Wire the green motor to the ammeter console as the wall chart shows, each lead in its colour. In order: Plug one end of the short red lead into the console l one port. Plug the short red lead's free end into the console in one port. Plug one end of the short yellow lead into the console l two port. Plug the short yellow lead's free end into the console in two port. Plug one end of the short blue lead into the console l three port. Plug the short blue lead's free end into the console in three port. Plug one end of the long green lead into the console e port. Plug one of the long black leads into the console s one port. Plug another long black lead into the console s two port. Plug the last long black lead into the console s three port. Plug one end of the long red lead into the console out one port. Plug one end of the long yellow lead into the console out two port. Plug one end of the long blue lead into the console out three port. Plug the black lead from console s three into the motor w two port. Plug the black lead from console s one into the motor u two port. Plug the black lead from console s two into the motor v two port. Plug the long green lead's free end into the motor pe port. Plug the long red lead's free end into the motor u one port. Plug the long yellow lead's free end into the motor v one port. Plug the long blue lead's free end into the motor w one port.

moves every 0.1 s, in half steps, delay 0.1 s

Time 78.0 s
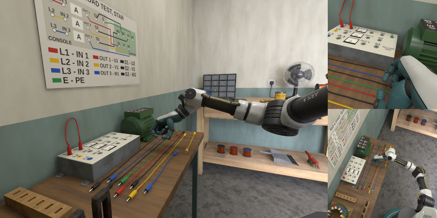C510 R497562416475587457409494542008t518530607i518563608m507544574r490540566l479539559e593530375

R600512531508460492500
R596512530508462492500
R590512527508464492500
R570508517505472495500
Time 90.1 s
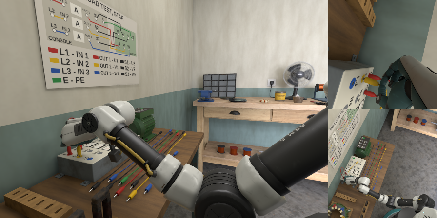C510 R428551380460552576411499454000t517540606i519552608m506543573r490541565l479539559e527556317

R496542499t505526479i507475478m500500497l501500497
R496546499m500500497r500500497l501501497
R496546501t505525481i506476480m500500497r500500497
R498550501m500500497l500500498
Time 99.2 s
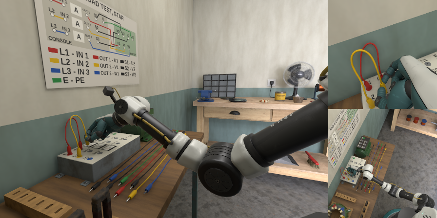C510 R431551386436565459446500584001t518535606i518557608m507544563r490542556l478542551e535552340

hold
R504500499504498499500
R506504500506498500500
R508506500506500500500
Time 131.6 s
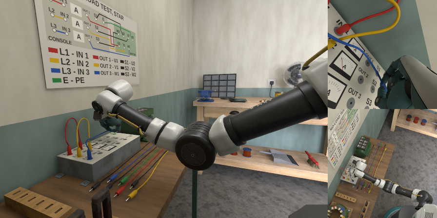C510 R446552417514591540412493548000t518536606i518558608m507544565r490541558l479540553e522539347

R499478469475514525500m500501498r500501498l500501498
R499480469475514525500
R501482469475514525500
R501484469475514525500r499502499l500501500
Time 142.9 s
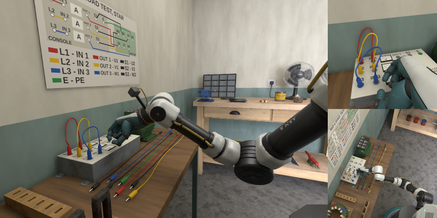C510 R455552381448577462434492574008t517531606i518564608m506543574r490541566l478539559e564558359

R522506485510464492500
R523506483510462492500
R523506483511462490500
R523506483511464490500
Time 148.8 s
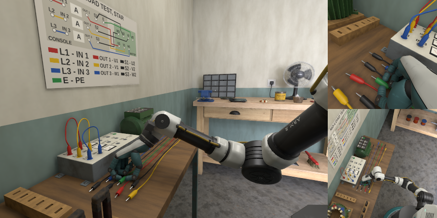C510 R468578366494591460401499513001t518538606i518563606m506544574r490540566l479539560e568559359

R502504499t499497500
R502496499t500502498i500496499m500500499r500500499l500500499
R502482500502498499500t501510494i501489496m500500497r500500497l500500497
R499466504506496500500t502517489i503483491
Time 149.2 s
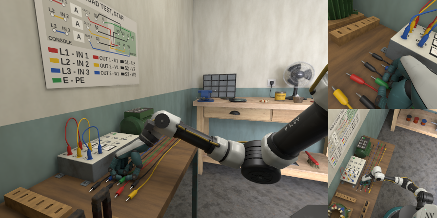C510 R468577367495592460401500512000t518539604i518561606m506543573r490540565l479539559e568558360

R495452511514492503500m500500497r500500497l501500497
R491448520521490505500t502516490m500500497r500500497l501501497
R486450532527486507500i502485491m500500497
R483452537531484510500m500500497r500500497l500500498
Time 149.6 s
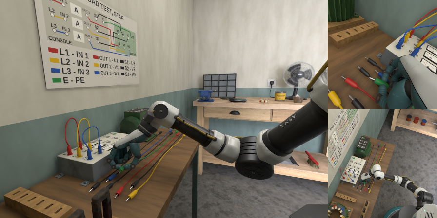C510 R467569370494595470400496507000t518540604i520560606m506544570r490540562l479540555e565556361

R482456539533482510500m500500497r500500497l500500498
R484458539535482509500
R484456541535482509500m500500497r500501497l500501498
R482458541534482511500
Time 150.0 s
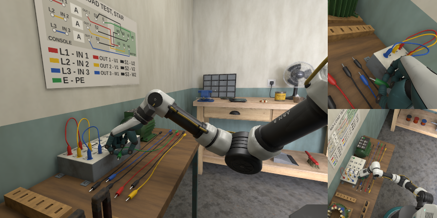C510 R463561380490599492401490492000t518540605i518560606m506544566r490540559l479540553e559553363

R481460543533482510500
R481462545533484508500m500501498r500501499l500501499
R480464549535484509500
R478466548533482510500
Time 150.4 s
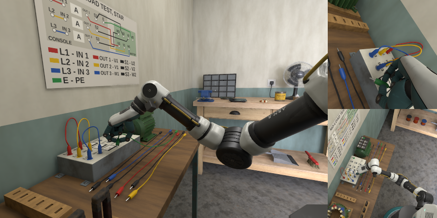C510 R459553390484598513403487477000t518540605i518560606m506544564r490542557l478541552e553549364

R477468550533482510500r499501499
R476470554535482509500
R475474558535482509500
R472478561533482510500
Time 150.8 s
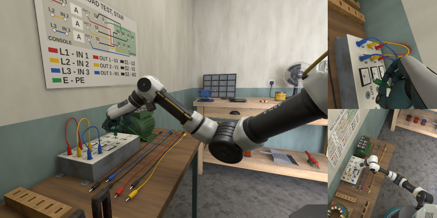C510 R453548402475591533408488462000t518540605i518560606m506545563r490542556l478542551e548545365

R471484569533484510500
R469490575534484511500
R465498582534482511500
R463506584533484510500
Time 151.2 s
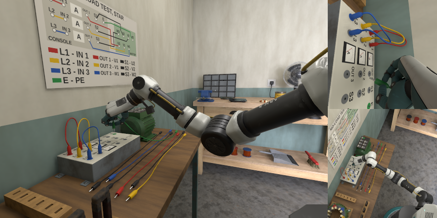C510 R446545418464579549414493449000t518540605i518560606m506545563r490542556l478542551e543540366

R466512580527486507500
R467518576521490505500
R475516560515492506500
R484514541511494505500
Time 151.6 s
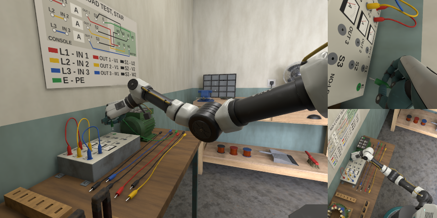C510 R438548435456569558420498440000t518540605i518560606m506545563r490542556l478542551e534530367

R493506521
hold
hold
hold
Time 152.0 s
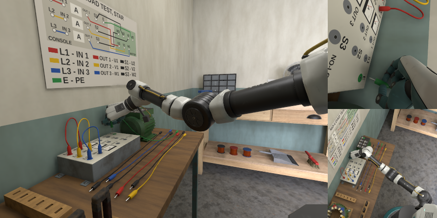C510 R436550440453566559421499439000t518540605i518560606m506545563r490542556l478542551e529522368

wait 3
R503494495
R504494493
hold
hold
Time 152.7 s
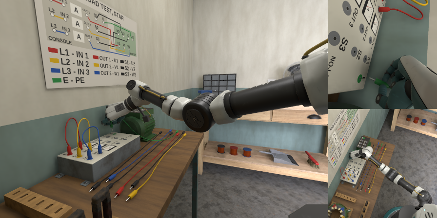C510 R436550439453566559421499439000t518540605i518560606m506545563r490542556l478542551e529523368

hold
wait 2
R504502501500500498500
R505508505498502493500t501516489r500501500
R505510505496502493500
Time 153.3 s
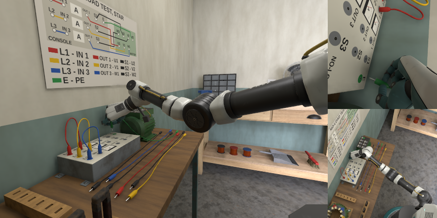C510 R437550440454566559421500439000t518540605i518560606m506545563r490542556l478542551e529522368

R505508503496500493500
R506510500
R505508495
R506508493
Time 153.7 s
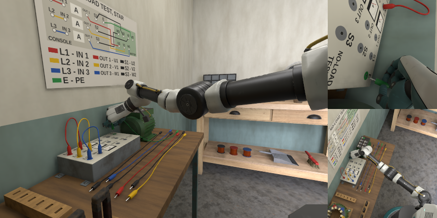C510 R437554442457570558421502439000t517540605i518560607m506545563r490543556l478542551e525513368

R506504493
hold
R508500492
R509500490
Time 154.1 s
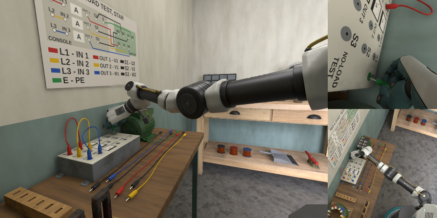C510 R437555441457570558421502439000t516540604i518561607m506545563r490543556l478542551e525513368

R511500490
R511500490
R510498492504500501500
R510496492512500509500t502514491i504483490
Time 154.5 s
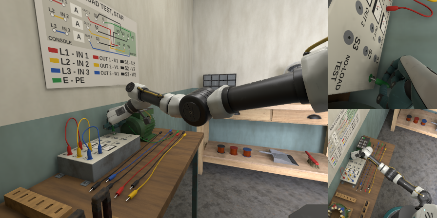C510 R438556440457570558421502439000t516540604i518561607m506545563r490543556l478542551e527519368

R511498490523500516500
R511498488530500522500
R512500486534498527500
R509502488534498527500
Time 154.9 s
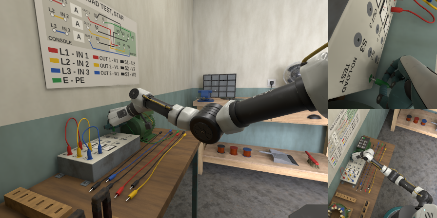C510 R439555439451557566420502440000t516540604i518561607m506545563r490543556l478542551e536533367

R506502491522500518500
R503500495511500507500
hold
hold
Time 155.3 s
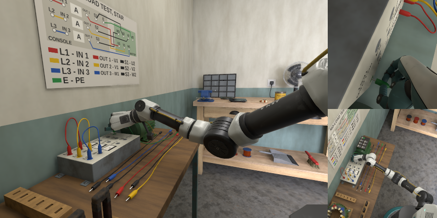C510 R440555438445539574420502440000t516540604i518561607m506545563r490543556l478542551e544542366

hold
hold
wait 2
R503502497t502518488i504481487
R503510497t503521484i505478484
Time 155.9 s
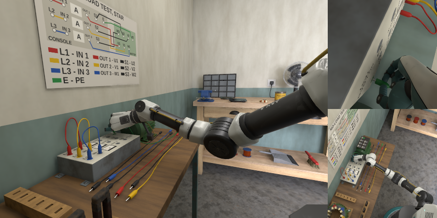C510 R440555438445539574420502439000t516540604i518561607m506545563r490543556l478542551e545542366

R503514497i505477483
R503518497t503518488i504480488
R505514497t501506497i501492497
R505508497t501499500i500501500
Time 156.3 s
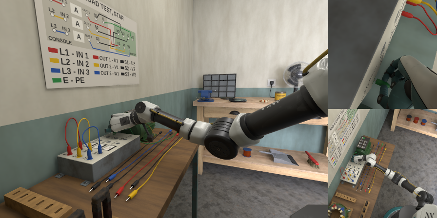C510 R440556438445538574420501439000t515541604i518561607m506545563r490543556l478542551e545542366

R502498499t501497500i500502500
R502490499499500498500
R500474498493500496500
R501464496487500493500
